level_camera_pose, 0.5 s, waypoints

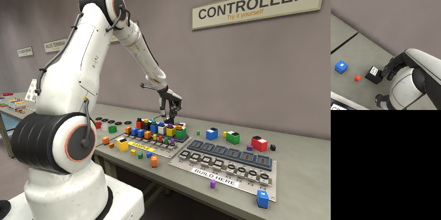R 7 320 966, -1 100 0, 59 0 81, 54, tips 22 29 176, 34 104 178, 9 104 177, -14 57 93, -31 55 84. Base. Camera 1150, -1 28 96, 100 4 0
R502580492499600500559500581054t500500500i500500500m500500500r500500500l500500500 B500500500

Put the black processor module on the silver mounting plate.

R503579503500600500558500581054i501500499
